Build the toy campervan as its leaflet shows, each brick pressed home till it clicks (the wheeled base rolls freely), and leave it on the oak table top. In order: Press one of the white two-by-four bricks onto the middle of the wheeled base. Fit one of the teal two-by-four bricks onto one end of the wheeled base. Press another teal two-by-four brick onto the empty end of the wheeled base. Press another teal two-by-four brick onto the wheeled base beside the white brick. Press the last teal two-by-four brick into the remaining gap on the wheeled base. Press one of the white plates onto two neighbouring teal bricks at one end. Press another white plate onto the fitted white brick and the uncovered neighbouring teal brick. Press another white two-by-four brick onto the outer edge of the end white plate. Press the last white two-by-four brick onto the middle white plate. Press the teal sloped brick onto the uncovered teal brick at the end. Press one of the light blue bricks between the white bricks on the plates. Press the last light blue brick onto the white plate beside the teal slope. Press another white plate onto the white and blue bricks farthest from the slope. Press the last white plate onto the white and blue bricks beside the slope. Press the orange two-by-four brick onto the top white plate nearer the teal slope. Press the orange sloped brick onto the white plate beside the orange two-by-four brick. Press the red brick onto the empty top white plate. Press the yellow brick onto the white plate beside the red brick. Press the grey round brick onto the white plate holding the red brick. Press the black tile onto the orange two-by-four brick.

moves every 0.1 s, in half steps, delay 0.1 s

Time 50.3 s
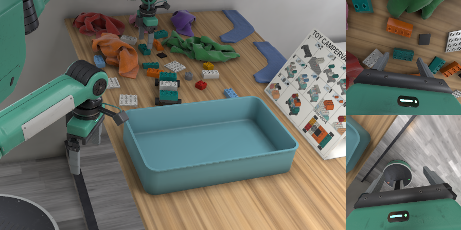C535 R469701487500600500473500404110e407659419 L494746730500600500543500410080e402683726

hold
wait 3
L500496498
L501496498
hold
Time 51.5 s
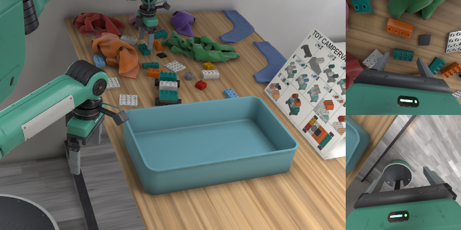C535 R469701487500600500473500404110e407659419 L495747730500600500543500410080e403683726

L495528497
L498524499e504506499
L498516499
L498508499
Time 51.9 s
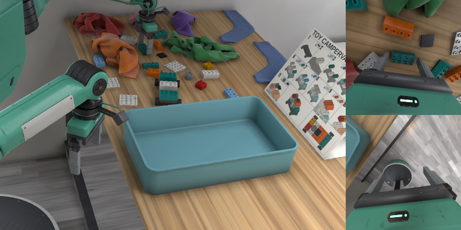C535 R469701487500600500473500404110e407660419 L495753729500600500542500409080e403684726

hold
hold
L498496499500500500460
L498496499500500500460
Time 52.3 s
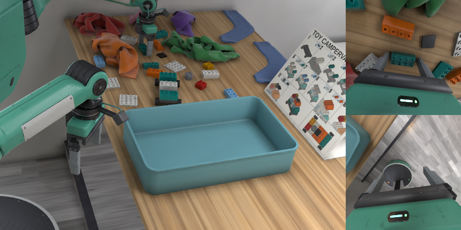C535 R469701487500600500473500404110e407659419 L495754729500600500542500409080e403684726

L498496500500500500460
L498498500500500500490
L498498499500500500490
L498498499500500500490
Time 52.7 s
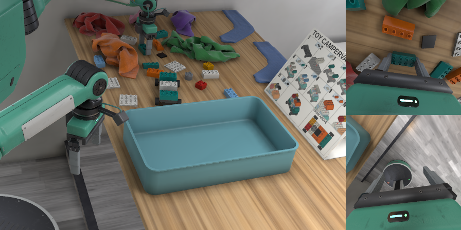C535 R469701487500600500473500404110e407659419 L495754729500600500542500409063e403683726

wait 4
L498490499
L499478496
L501454494500498498500
L503432485501494498500
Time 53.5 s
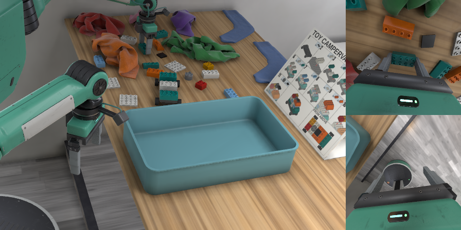C535 R469701487500600500473500404110e407660419 L495751729500600500542500409063e403683726

L509428463501484498500
L520438438501472498500
L530462412503460497500
L536482395503452497500
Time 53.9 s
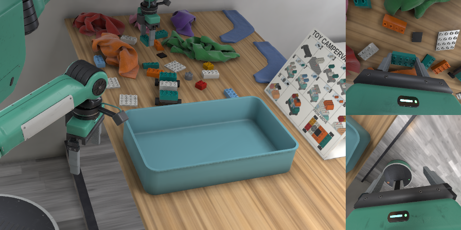C535 R468701487500600500473500404110e407660419 L497739722502600501553500415063e404683726

L538494386505448495500
L538498384505448495500
L536498384505446495500
L536498384505446497500
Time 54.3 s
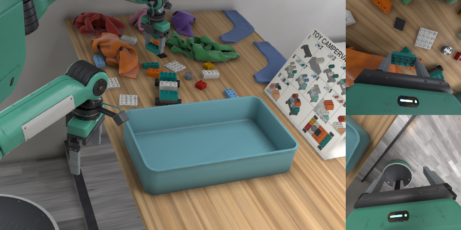C535 R469701487500600500473500404110e407659419 L506737700504600506579501439063e415679725

L538496384505446497500
Re502502501 L538496384507446496500e602474461
L535496389508448498500
L531494398506452499500
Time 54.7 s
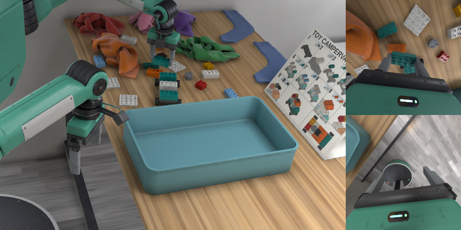C535 R469701487500600500473500404110e407660419 L515737672503599513598500479063e440674716

L521498419504462499500
L515498445504474499500
L507504471502486500500
L502508489
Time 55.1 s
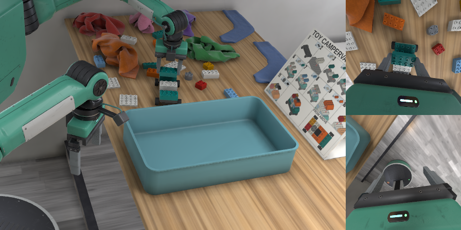C535 R469701487500600500473500404110e407660419 L520737658499599516600500502063e450672710

L498506499
hold
L498498499
hold
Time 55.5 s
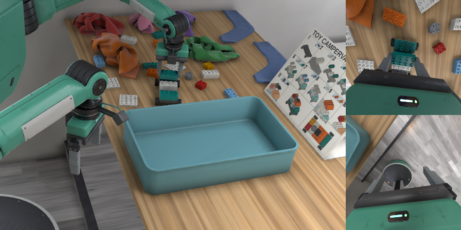C535 R468701487500600500473500404110e407660419 L520739657499599516600500504063e452672709

hold
hold
hold
hold
hold
hold
L498498500
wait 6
L496502501500498498500
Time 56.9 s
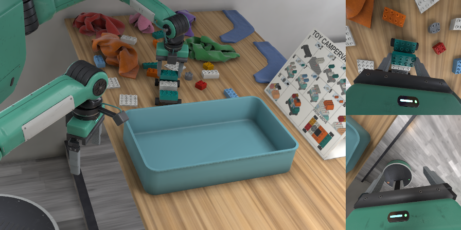C535 R469701487500600500473500404110e407660419 L520739657499599516600500504063e452672709

L496508501
L498510500
L500508498
L497504497496500499500
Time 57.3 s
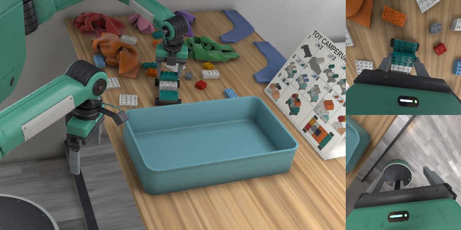C535 R468701487500600500473500404110e407660419 L520740657500599516600499504063e451672709

L497500495494500499500
L497498497487500499500
L499500496481500498500
L499504496479500499500
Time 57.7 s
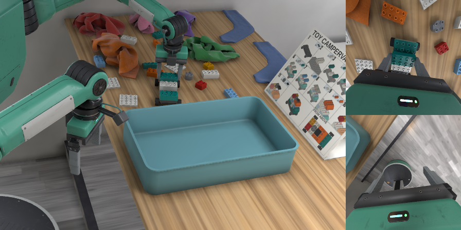C535 R469701487500600500473500404110e407660419 L520741656500600507600499504063e449673711

L499506494483498498500
hold
L498500499
hold
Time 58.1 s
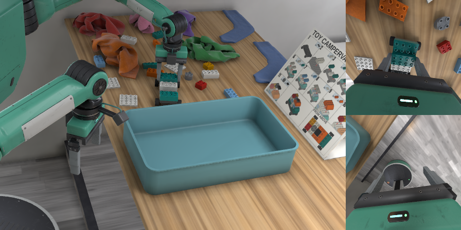C535 R469701487500600500473500404110e407660419 L520742656501600500600499505063e447674712

hold
L498504499500502500500
L498510499500504500500
L498512499
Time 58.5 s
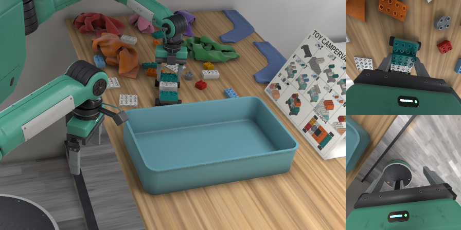C535 R469701487500600500473500404110e407660419 L520743656501600500600499504063e447674712

L498506500
L498502499
L496500499
L494500499
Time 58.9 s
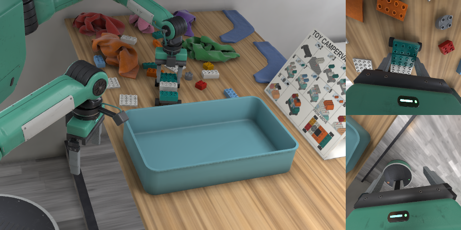C535 R468701487500600500473500404110e407660419 L520745656501600500600499504063e447675712

L492502500
L494510501
L497518503
L499526504
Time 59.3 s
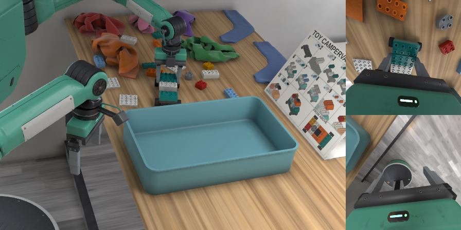C535 R468701487500600500473500404110e407660419 L520745656502600500600498504063e447675712

L497530505
L497526505
hold
hold
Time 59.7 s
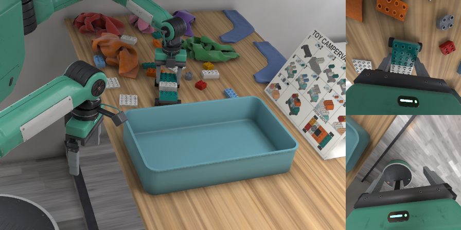C535 R468701487501600500473500404110e407660419 L520746656501600500600499504063e447675712

hold
hold
hold
hold
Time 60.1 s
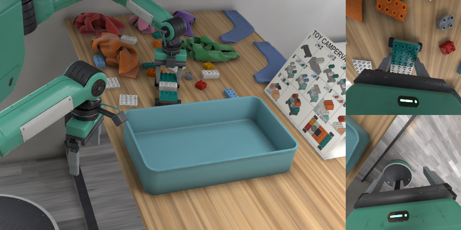C535 R468701487500600500473500404110e407660419 L520746656501600500600499504063e447675712

hold
L497514505
L497502505500500502515
L497498505
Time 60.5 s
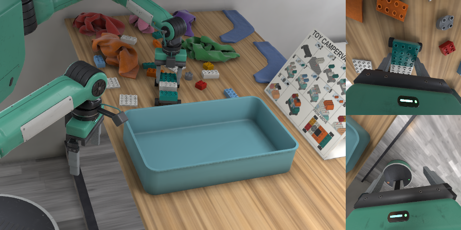C535 R468701487500600500473500404110e407660419 L520746656501600500600499504063e447675712

L499500502500500500500
hold
hold
hold
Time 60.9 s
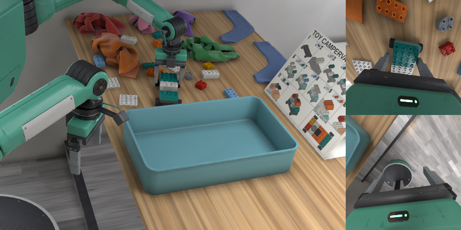C535 R469701487500600500473500404110e407660419 L520746657501600500600499504078e447675712

hold
hold
L498488500
L498476500
L497464503
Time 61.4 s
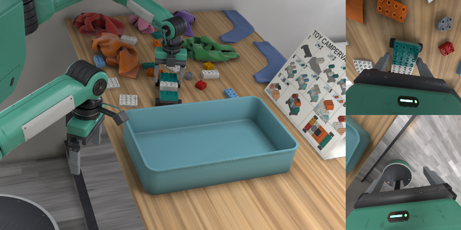C535 R469701487500600500473500404110e407660419 L520744657501600500600499504078e446675712

L496462509500498500503
L495472532500494500500
L494488559500490500500
L491498591500486500500
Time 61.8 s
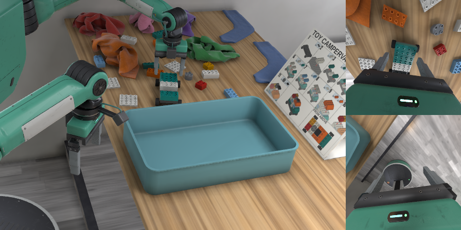C535 R469701487500600500473500404110e407660419 L519738663501600500600499508081e442675715

L490498611500482500500
L488498622500480500500
L487498627500480500500
L488498628502478500500
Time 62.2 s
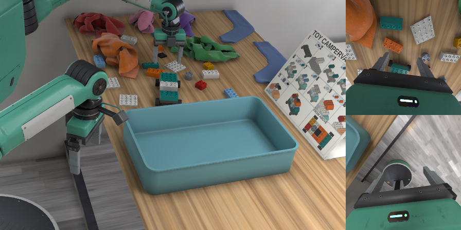C535 R468701487500600500473500404110e407660419 L518739685501600499598500519081e433676719

L489498626502478500500
L489498624500480500500
L487498627500480500500
L487498627502480500500
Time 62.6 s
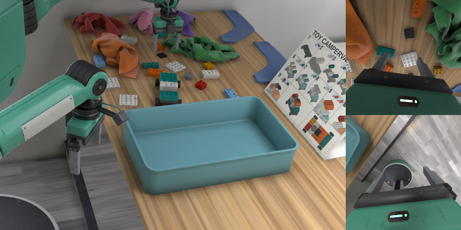C535 R469701487500600500473500404110e407660419 L515739715500600499593500536081e422678723

L487498627502480500500
L489496626502478500500
L489496626502478500500
L489500626502480500500
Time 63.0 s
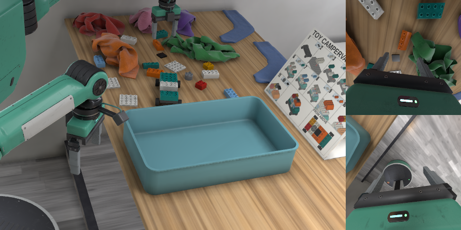C535 R469701487500600500473500404110e407660419 L513739742500600500587500550081e422678723

L489506624502480500500
L491520609502482500500
L493534588502486500500
Re500500502 L495530557502490500500e543496483
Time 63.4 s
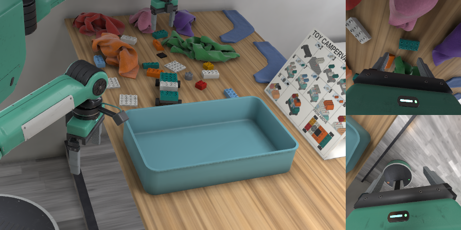C535 R469701487500600500473500404110e407660419 L510743765500600499580501561081e430678720

L496520528
L500504508
hold
L500498498502500500500
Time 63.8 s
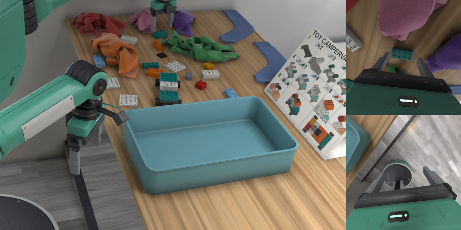C535 R468701487500600500473500404110e407660419 L510746769500600500578500562081e433677719

hold
hold
L495506497
L493516496
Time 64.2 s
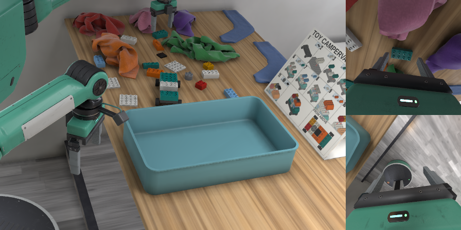C535 R469701487500600500473500404110e407659419 L510746769500600500578500562081e433677719

L493524496
L493526498
L495522497
L498516499
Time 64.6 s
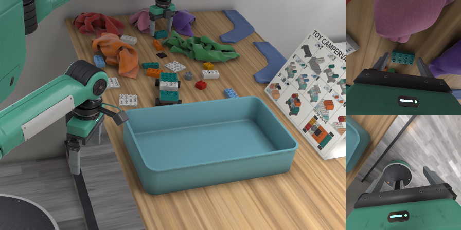C535 R469701487500600500473500404110e407659419 L509752769500600500578500562081e432678719

L498508499
hold
hold
L498496499500500500460
L498496499500500500460
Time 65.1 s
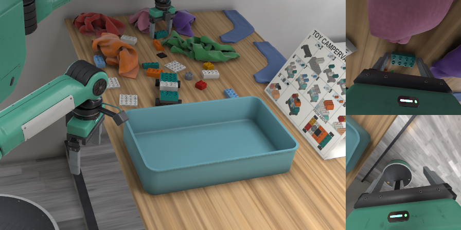C535 R469701487500600500473500404110e407659419 L509754769500600500578500562081e433678719

L498496499500500500460
L498496499
hold
L498496499500500500460
L498496499500500500490
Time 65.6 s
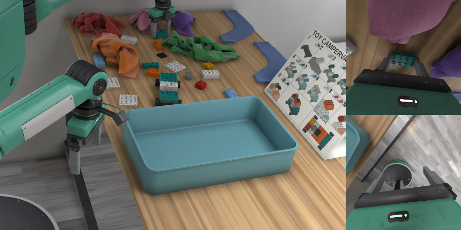C535 R469701487500600500473500404110e407659419 L509754769500600500578500562063e433678719

L498498499500500500490
L497498497500500500490
hold
L498496499
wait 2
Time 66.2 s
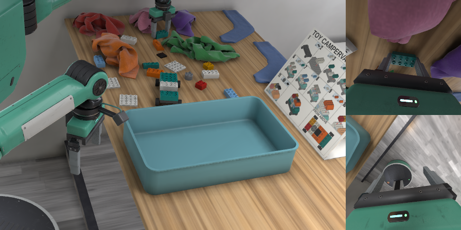C535 R469701487500600500473500404110e407660419 L509754769500600500578500562063e433678719

hold
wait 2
L498490499
L498478499
L498452499
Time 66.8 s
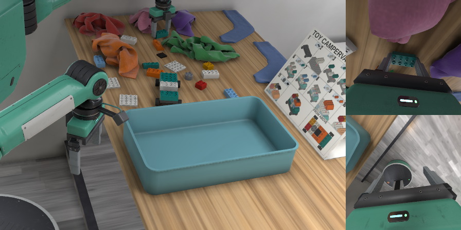C535 R469701487500600500473500404110e407660419 L509753769500600500578500562063e433678719

L498428499
L497422497
L498432492
L499456478500502500500
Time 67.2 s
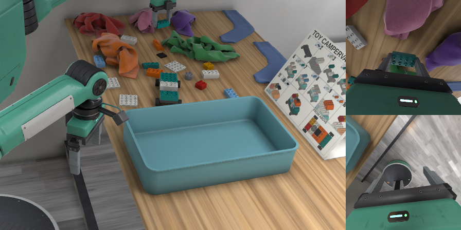C535 R468701487500600500473500404110e407660419 L509738768500600500578500562063e430677720

L500478459500506498500
L503492427498510499500
L505496400496514499500
L508496381496518499500
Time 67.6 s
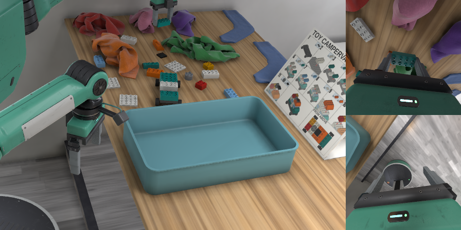C535 R469701487500600500473500404110e407660419 L510736758501600499581500558063e425677722

L509496374495518497500
L506498373495518497500
L506498371494518499500
L508498371494518499500e507504496
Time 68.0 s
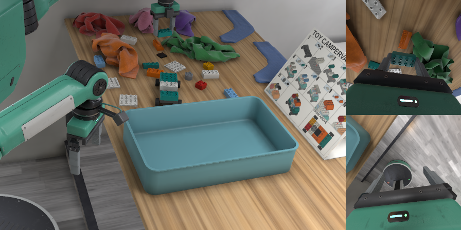C535 R469701487500600500473500404110e407659419 L513735729502600497589500546063e419678724

L510498370494518499500
L508498372493518498500
L508498372493518498500
L508498372496518499500
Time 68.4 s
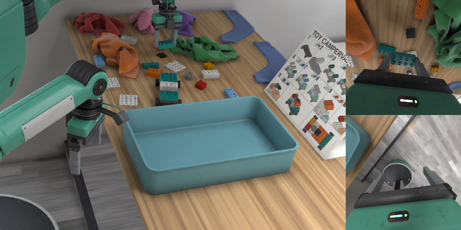C535 R469701487500600500473500404110e407660419 L515736706503600493594500535063e421678723

L508498371496518499500
L508498371494518499500e549488482
Re500496500 L506498373494518499500e554482479
L507498375496518499500e559482473
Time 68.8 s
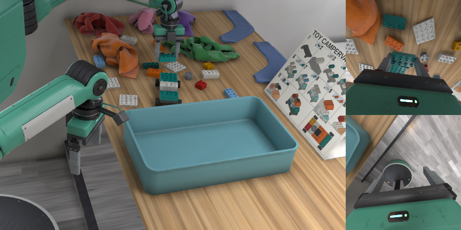C535 R469701487500600500473500404110e407660419 L517736679502599490597500523063e429677721

L509496374496518499500e563484470
L507498377494516499500e570486465
L506498381494516499500e565484464
L505500400496514499500
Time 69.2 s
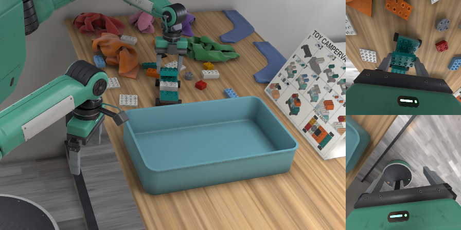C535 R469701487500600500473500404110e407659419 L520736650501599486600500509063e445673713

L502504425498510499500
L500510457498506499500
L500512482
L499508494
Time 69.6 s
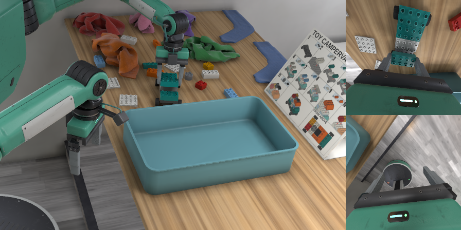C535 R469701487500600500473500404110e407659419 L521738640501599484600500504063e451672709

hold
hold
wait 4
L500500502498502500500
L503502503
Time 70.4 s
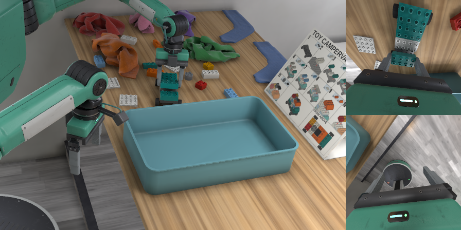C535 R469701487500600500473500404110e407659419 L521739639501599484600500504063e451672709

L500506502
L498508499
L498508499
L498506500
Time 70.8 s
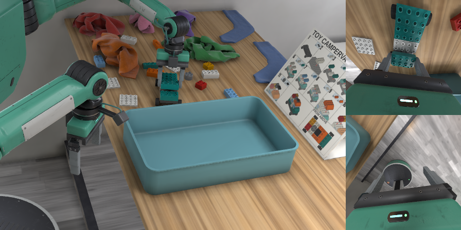C535 R469701487500600500473500404110e407659419 L521740640500599483600500503063e451673709

L499502502502500500500
L497500505506500499500
L497500503514500499500
L497500503518500500500
